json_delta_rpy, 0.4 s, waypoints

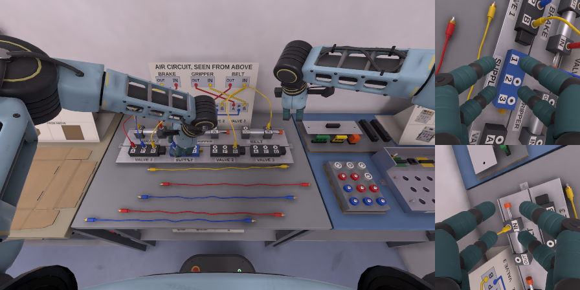R 559 -259 238, 27 -42 -87, -87 28 -40, 23, tips 19 -20 131, 19 20 131, -19 19 131, -19 -19 131. L 486 140 147, 20 48 -85, 89 28 37, 23, tips 19 20 131, 19 -19 131, -19 -20 131, -19 19 131. Base. Head 0 53. Camera 129 -1 625, 60 0 -80, 0 -100 0

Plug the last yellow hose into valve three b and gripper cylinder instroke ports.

{"right": {"position": {"x": -62.5, "y": -7.1, "z": -75.5}, "rotation": {"roll": -27.4, "pitch": 14.5, "yaw": 17.9}, "thumb": {"thumb_x": 0.0, "thumb_y": 0.7, "thumb_z": 0.2}, "index": {"index_x": 0.0, "index_y": -0.6, "index_z": -0.1}, "middle": {"middle_x": 0.0, "middle_y": 0.1, "middle_z": 0.2}, "ring": {"ring_x": 0.0, "ring_y": 0.2, "ring_z": -0.2}}, "left": {"position": {"x": -12.2, "y": 92.5, "z": -27.2}, "rotation": {"roll": 24.5, "pitch": 13.8, "yaw": -20.2}, "thumb": {"thumb_x": 0.0, "thumb_y": -0.3, "thumb_z": 0.1}, "index": {"index_x": 0.0, "index_y": 0.2, "index_z": -0.1}, "middle": {"middle_x": 0.0, "middle_y": -0.5, "middle_z": 0.0}, "ring": {"ring_x": 0.0, "ring_y": 0.0, "ring_z": 0.2}}, "base": {"forward": 0.0, "left": 0.1, "turn_left": 0.0}, "head": {"pan": 0.1, "tilt": -0.1}}
